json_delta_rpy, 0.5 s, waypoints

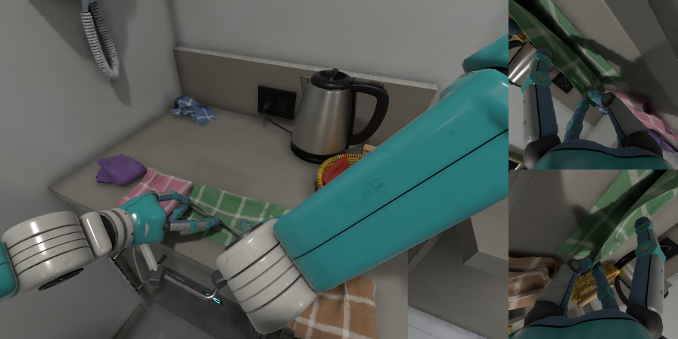R 398 18 169, 66 -5 -75, 73 -15 66, 0, tips 0 -4 124, 76 0 122, 0 4 127, -75 0 122. L 422 218 169, 81 -27 -53, -52 10 -85, 0, tips 0 -1 123, 76 0 122, 0 -9 126, -83 0 119. Base. Head 13 41. Camera 158 18 533, 73 16 -66, 22 -98 0

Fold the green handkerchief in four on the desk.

{"right": {"position": {"x": -8.3, "y": 0.9, "z": -0.9}, "rotation": {"roll": 0.5, "pitch": 2.2, "yaw": 0.0}, "thumb": {"thumb_x": 0.0, "thumb_y": 21.2, "thumb_z": -13.7}, "index": {"index_x": -0.2, "index_y": 0.0, "index_z": 0.1}, "middle": {"middle_x": 0.0, "middle_y": -33.7, "middle_z": -22.8}, "ring": {"ring_x": 0.1, "ring_y": 0.0, "ring_z": 0.1}}, "left": {"position": {"x": -1.6, "y": 0.6, "z": -0.4}, "thumb": {"thumb_x": 0.0, "thumb_y": -14.3, "thumb_z": -10.3}, "index": {"index_x": -0.1, "index_y": 0.0, "index_z": 0.1}, "middle": {"middle_x": 0.0, "middle_y": 27.2, "middle_z": -18.2}, "ring": {"ring_x": -1.6, "ring_y": 0.0, "ring_z": -0.9}}, "head": {"pan": 0.1, "tilt": 0.1}}
